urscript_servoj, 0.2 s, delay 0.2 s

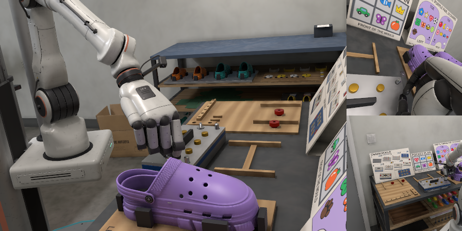R joints 47 -4 124 -24 27 20, 425 -390 852, 4 -1 -100, 51 -86 2, 3, tips 25 49 155, 25 84 157, 9 63 94, -14 59 84, -30 58 76. Torso joints 333. Base. Camera 481 -1199 1224, -3 95 -31, 99 0 -11
servoj([0.8118, -0.0653, 2.1560, -0.4239, 0.4691, 0.3572])
rq_move(249)
set_thumb([0.025, 0.049, 0.155])
set_index([0.025, 0.084, 0.157])
set_middle([0.009, 0.063, 0.094])
set_ring([-0.014, 0.059, 0.084])
set_little([-0.030, 0.058, 0.076])
set_torso([0.333])
set_base([0.000, 0.000, 0.0000])

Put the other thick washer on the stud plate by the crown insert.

servoj([0.8093, -0.0541, 2.1677, -0.4390, 0.4443, 0.3885])
rq_move(255)
set_thumb([0.025, 0.052, 0.154])
set_index([0.025, 0.082, 0.156])
set_middle([0.009, 0.063, 0.093])
